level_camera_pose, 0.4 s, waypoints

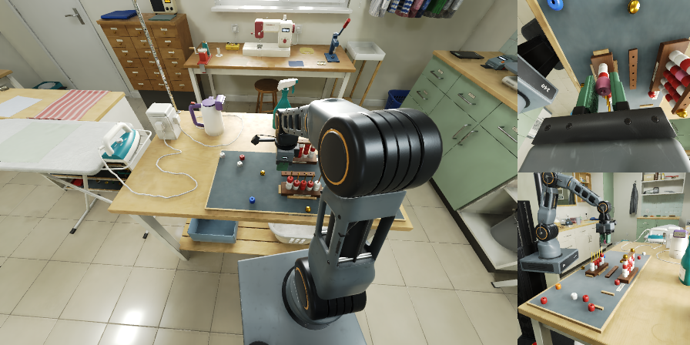R 85 507 453, -1 100 0, 6 0 100, 22. Base. Camera 672, 0 77 63, 100 0 0
R521627363499600500506500600022 B500500500

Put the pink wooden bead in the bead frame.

R537627360500600500507500600000
